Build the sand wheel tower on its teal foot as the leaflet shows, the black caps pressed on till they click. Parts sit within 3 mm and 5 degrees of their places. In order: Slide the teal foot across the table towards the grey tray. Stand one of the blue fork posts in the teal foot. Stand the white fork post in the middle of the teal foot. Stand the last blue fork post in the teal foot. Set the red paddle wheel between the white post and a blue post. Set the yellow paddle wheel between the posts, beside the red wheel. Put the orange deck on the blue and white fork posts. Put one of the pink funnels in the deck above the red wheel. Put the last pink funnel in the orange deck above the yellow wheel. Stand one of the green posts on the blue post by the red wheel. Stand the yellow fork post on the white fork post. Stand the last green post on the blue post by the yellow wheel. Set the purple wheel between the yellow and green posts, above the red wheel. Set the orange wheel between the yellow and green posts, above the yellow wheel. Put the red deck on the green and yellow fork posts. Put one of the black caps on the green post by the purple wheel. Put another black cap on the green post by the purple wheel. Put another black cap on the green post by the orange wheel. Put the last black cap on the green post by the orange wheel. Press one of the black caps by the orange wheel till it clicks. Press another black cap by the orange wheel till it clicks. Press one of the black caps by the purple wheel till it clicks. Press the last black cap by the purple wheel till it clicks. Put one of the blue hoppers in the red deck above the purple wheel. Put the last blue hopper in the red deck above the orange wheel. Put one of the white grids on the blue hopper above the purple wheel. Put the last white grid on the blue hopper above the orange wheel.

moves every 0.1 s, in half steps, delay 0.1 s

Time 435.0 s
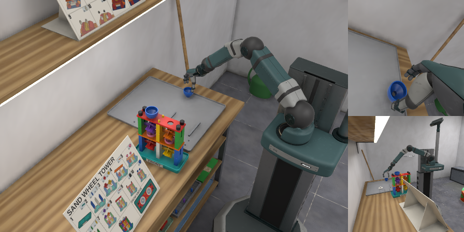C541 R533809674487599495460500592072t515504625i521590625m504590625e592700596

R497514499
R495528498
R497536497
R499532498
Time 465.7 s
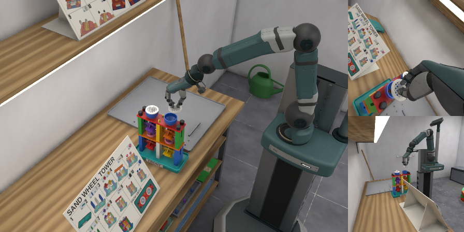C541 R511742549500600502401500514006t516536624i521557625m504556626e618651535

R478532499
R480538498498500501500
R488532498
R496522500
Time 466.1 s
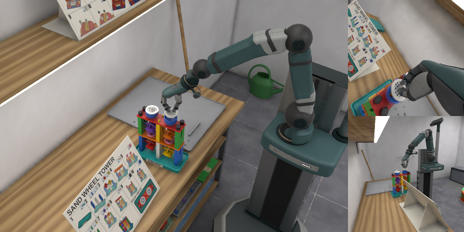C541 R507748549501600501401500514006t516536624i521557625m504556626e613653535

R500512500
R500508500
R500504500500500500500
hold
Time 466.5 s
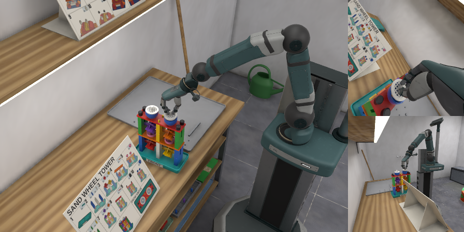C541 R507751549500600501401500514006t516536624i521557625m504556626e611653536

hold
R502502506
R503504512500502500500
R502506510
R502506504
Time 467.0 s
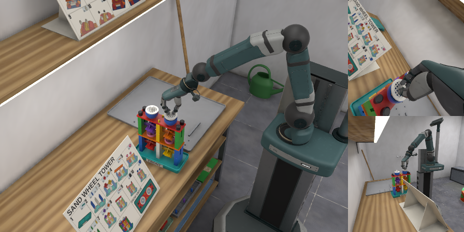C541 R507752551500600501401500515006t516536624i521557625m504556626e611653536

R500508500
R500510500
R500512500
R500512500
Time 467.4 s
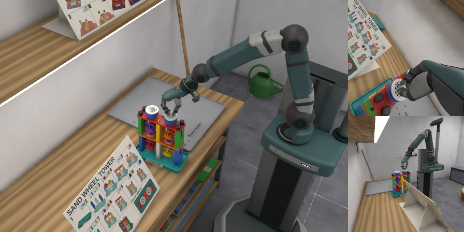C541 R507753551500600501401500515006t516536624i521557625m504556626e610654536

R502508499
hold
hold
hold
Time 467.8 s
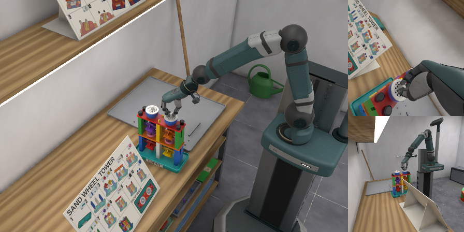C541 R508755551500600501401500515007t516535624i522558625m504556626e609654536

Rt500506498i500497499m500497499
Rt500502500i500499500m500499500
Rt500499500i500501500m500501500
Rt500497500i500503500m500503500
Rt500496500i500504500m500505500
Rm500504500
Ri500501500m500505500
Ri500501500m500503500
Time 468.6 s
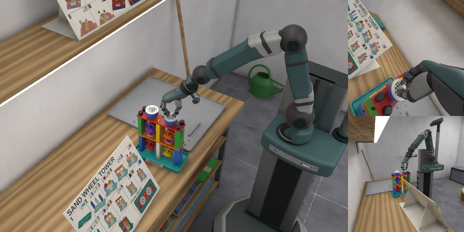C541 R508755550500600501401500515015t516531624i522562625m504561626e609654536

R500496500
R500482500
R500464500
R500458500
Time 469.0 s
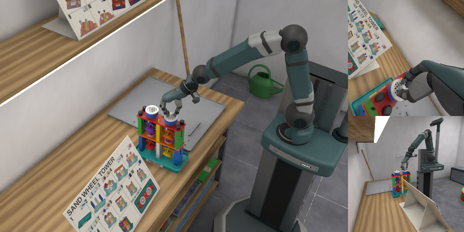C541 R508752550500600501401500515017t516531624i522562625m504563626e611653536

R500464500
R500478500t499500500
hold
hold
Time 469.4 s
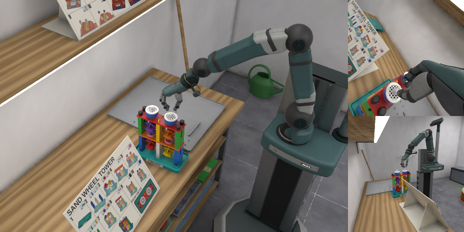C541 R507746550500600501401500515017t516531624i522562625m504563626e614653535

hold
R501480506t500488500i499512500m500511499
R501462517500504500500t500477500i499524500m500521500
R506464543500510500500t500467500i500533500m500526501
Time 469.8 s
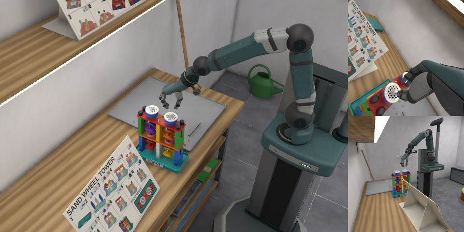C541 R508743551500600502401500516028t515525625i521568625m504569625e614652535

R511476571500516500500t500467498i500529500m500530501
R518490592500520500500m500524499
R523496603500522500500i500508499
R528500606500524500500i500504498
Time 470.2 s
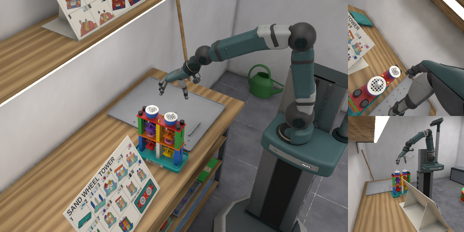C541 R511739569501600501405500530096t515489623i521603625m504604626e617652538

R533500608500524500500
R540500607502524499500
R545498605502524499500
R551498602502524499500
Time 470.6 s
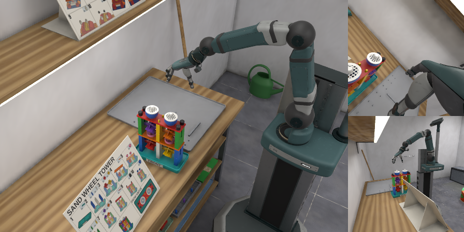C541 R518739591501600501411500546096t515488623i521602626m504606625e617652541

R554500599502524499500
R557500597502524499500
R561500596502524499500
R566500593502524499500
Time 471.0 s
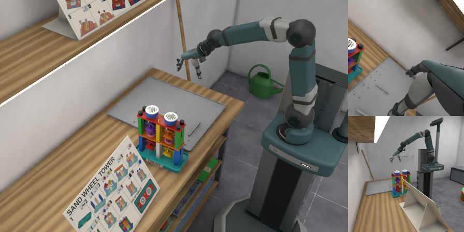C541 R530739610501600501421500561096t515488623i521602626m504606625e619652545

R569500590502524499500
R571498583502522499500
R567498575502520499500
R555500557500516500500
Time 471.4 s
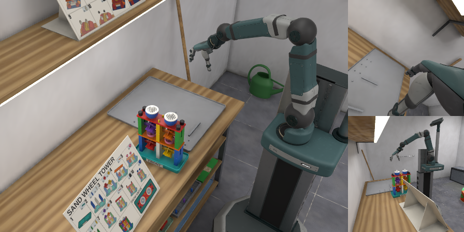C541 R543739627501600501432500573096t515488623i521602626m504606625e620653548

R537502536500510500500
R521500519502506499500
R511500510
hold
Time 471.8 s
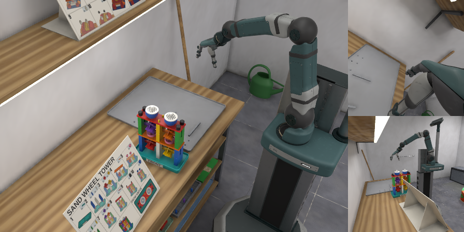C541 R548739632501600501435500576096t515488623i521602626m504606625e621653549

hold
R503500501500500500500
hold
hold
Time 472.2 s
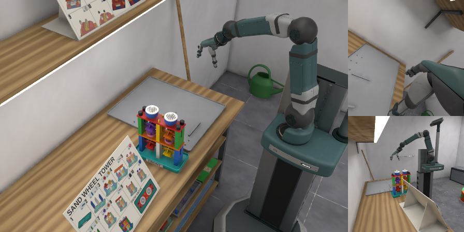C541 R549739633501600501436500576096t515488623i521602626m504606625e621653549

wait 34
B500500499
B500500491
B500500479
B500500464
B500500453
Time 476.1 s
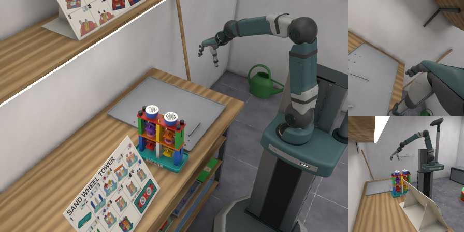C541 R551739635501600501438500578096t515488623i521602625m504606625e621653549

R501500502 B500500442
B500500434
B501500428
B501500425
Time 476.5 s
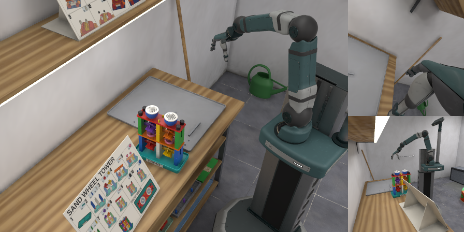C541 R568739649501600501451500587096t515488623i521602625m504606625e623653553

B501500422
B500500424
B501500428
B501500435
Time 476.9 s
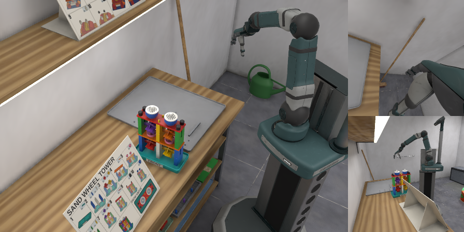C541 R593739664502600501472500596096t515488623i521602625m504606625e625653558

B501500443
B501500453
B501500466
B500500479
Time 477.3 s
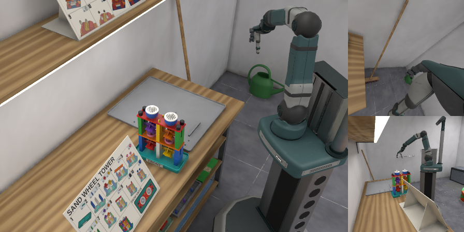C541 R616739671502600500490500600096t515488623i521602625m504606625e628653561

R498498499
hold
R498500499
hold
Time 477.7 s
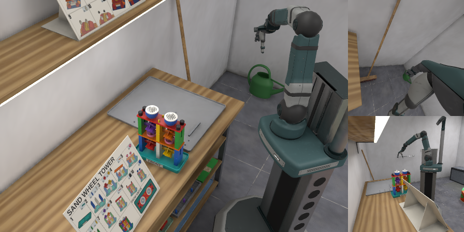C541 R619739671502600500493500600096t515488623i521602625m504606625e628653561

hold
hold
hold
hold
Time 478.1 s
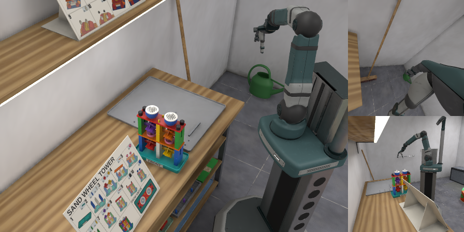C541 R619739671502600500493500600096t515488623i521602625m504606625e628653561

hold
hold
hold
hold
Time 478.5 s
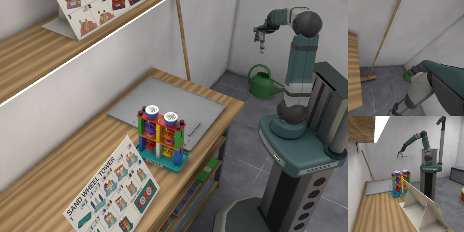C541 R619739671502600500493500600096t515488623i521603625m504606625e628653561

hold
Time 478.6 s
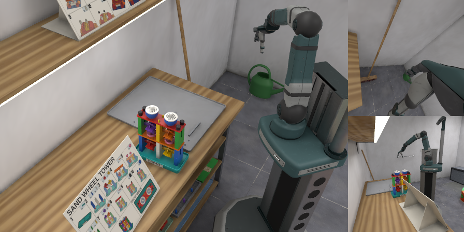C541 R619739671502600500493500600096t515488623i521603625m504606625e628653561

hold
hold
hold
hold
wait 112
done
